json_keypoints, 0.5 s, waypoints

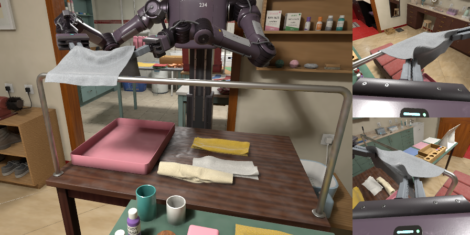R 602 -345 429, 66 67 -34, 71 -70 1, 11. L 609 -139 425, 65 -68 -34, -72 -69 0, 2. Base. Camera 1380 201 510, -91 -22 -35, -24 97 0
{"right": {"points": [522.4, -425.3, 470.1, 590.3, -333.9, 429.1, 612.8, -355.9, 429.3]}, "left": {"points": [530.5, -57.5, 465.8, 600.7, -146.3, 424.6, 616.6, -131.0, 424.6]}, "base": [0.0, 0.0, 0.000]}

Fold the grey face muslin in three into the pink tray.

{"right": {"points": [456.3, -427.5, 507.6, 523.1, -336.7, 464.6, 541.9, -354.6, 463.8]}, "left": {"points": [463.3, -55.3, 508.6, 531.2, -145.1, 465.6, 547.0, -130.2, 465.0]}, "base": [0.2, 0.0, 0.000]}
